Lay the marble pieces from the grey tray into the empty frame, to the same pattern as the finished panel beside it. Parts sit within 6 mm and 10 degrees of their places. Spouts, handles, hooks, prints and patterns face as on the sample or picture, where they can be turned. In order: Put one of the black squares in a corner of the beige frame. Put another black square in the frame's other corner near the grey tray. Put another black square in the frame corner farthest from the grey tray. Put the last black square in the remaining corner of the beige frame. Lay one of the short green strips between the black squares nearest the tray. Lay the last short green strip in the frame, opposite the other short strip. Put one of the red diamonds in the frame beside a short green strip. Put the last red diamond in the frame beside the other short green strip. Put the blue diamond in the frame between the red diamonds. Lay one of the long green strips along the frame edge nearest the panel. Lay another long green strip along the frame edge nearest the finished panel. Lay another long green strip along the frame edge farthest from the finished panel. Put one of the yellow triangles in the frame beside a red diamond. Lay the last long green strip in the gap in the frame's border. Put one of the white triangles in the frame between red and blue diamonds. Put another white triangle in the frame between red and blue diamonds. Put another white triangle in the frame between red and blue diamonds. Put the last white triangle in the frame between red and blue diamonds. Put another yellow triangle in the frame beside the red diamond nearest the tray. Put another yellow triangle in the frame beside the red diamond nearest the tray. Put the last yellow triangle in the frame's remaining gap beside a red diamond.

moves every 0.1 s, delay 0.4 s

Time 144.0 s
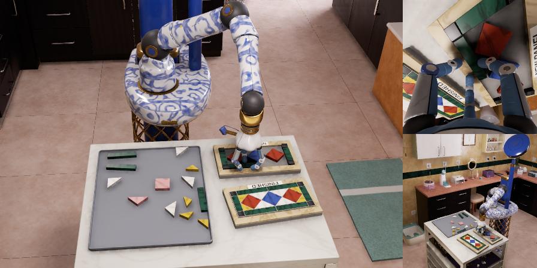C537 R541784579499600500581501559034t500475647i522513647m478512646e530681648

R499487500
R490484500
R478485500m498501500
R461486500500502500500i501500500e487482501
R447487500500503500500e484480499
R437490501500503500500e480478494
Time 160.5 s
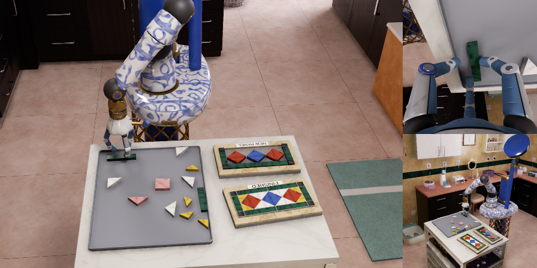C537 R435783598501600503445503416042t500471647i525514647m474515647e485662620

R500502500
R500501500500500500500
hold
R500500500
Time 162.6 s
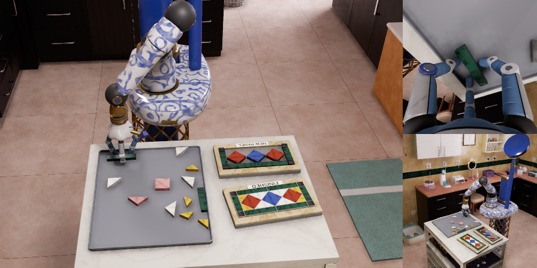C537 R435789597500600499419500441040t500472647i524514647m476514647e487667616

Rt500504498i494496497m506497497
Rt500505498i492496497m507497498
Rm505499499
Ri493496497
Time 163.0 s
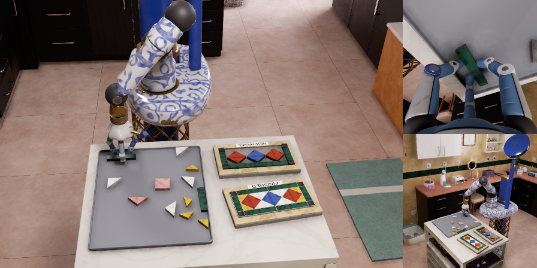C537 R435789597500600499419500441029t500478647i520512647m480511647e487667616

hold
R500499500
R500496500
R500493500
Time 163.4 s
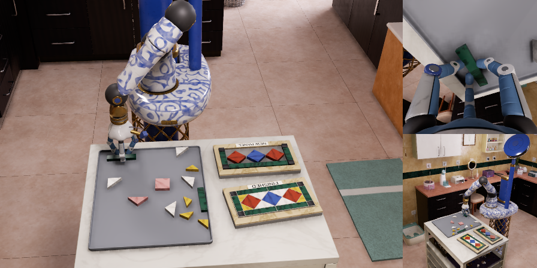C537 R435789597500600500420500441025t500480646i519511647m483509646e487667616

R503489500
R507486500i493495497m505501498
R516486501e517492517
R526488502
R537491503
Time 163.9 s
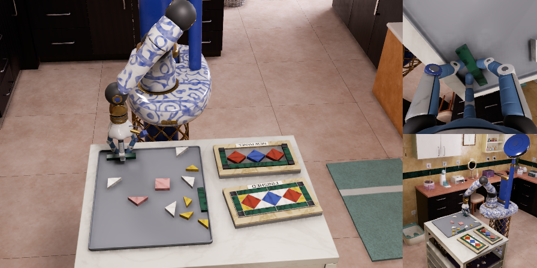C537 R435788597500600500420500441025t500480646i519511647m483509646e487666617

R545494504
R554497505i493496497m504498498e533496533
R561499506500500500500
R564500506
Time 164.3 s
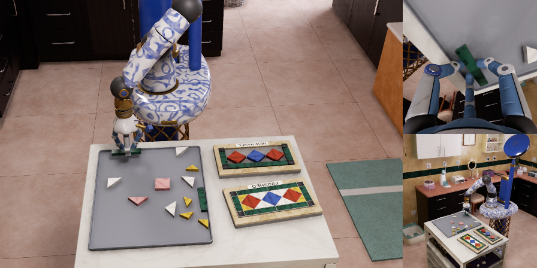C537 R439782597501600499419500441025t500480646i520511647m483509646e493662624

R564500506
R564500505e527505537
R564500505e526508536
R564500505m504500499e522509534
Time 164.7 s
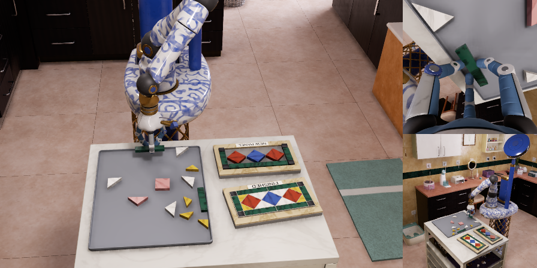C537 R463780599500600499419500441025t500480646i520511647m483509645e506660638

R564499505e519510531
R564500505e518512529
R563500506e516513525
R558501505e514514520
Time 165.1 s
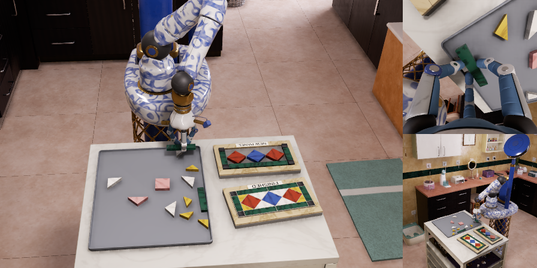C537 R487780601500600500419499441025t500480646i520511647m483508645e517662655

R551501504m505501499e513514514
R540502503
R531502502
R520502501
